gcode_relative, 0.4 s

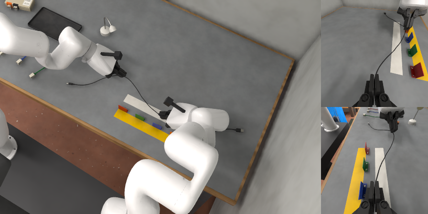R 491 -180 893, -4 75 -66, 100 6 0, 2. L 558 79 892, 23 -74 -63, -96 -29 0, 2. Camera -63 -373 2161, 41 16 -90, 51 -85 8

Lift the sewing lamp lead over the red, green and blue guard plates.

T1 G91 G1 X-12.2 Y3.2 Z-1.1 A-0.5 B0.0 C10.8 S0.2
T2 G91 G1 X-47.3 Y13.5 Z9.7 A0.9 B0.4 C-5.4 S0.2
